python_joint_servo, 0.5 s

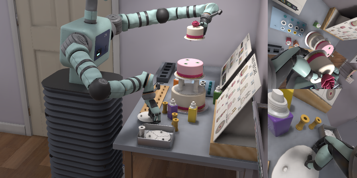R joints 56 54 -66 114 82 -114 151, 445 -196 18, -18 16 -97, 71 -66 -24, 11, tips 14 22 91, 15 55 92, 6 37 55. L joints 90 60 -65 41 -86 137 -142, 566 253 366, -27 -96 5, 1 5 100, 54, tips 13 -8 104, 18 -75 107, 4 -75 105. Torso joints 242. Base. Camera 838 -1638 813, -30 87 -39, 95 32 0
right.servo_j([0.981, 0.940, -1.144, 1.994, 1.432, -1.991, 2.633])
right.gripper.move(0.011)
right.move_thumb(0.014, 0.022, 0.091)
right.move_index(0.015, 0.055, 0.092)
right.move_middle(0.006, 0.037, 0.055)
left.servo_j([1.579, 1.044, -1.140, 0.723, -1.498, 2.390, -2.479])
left.gripper.move(0.054)
left.move_thumb(0.013, -0.008, 0.104)
left.move_index(0.018, -0.075, 0.107)
left.move_middle(0.004, -0.075, 0.105)
torso.move(0.242)
base.move(0.000, 0.000, 0.000)

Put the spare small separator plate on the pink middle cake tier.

right.servo_j([0.996, 0.952, -1.139, 2.010, 1.462, -2.007, 2.645])
right.gripper.move(0.008)
right.move_thumb(0.014, 0.024, 0.089)
right.move_index(0.016, 0.050, 0.091)
right.move_middle(0.006, 0.037, 0.056)
left.servo_j([1.578, 1.044, -1.138, 0.725, -1.496, 2.390, -2.477])
left.gripper.move(0.040)
left.move_thumb(0.014, -0.035, 0.099)
left.move_index(0.018, -0.060, 0.106)
left.move_middle(0.004, -0.061, 0.103)
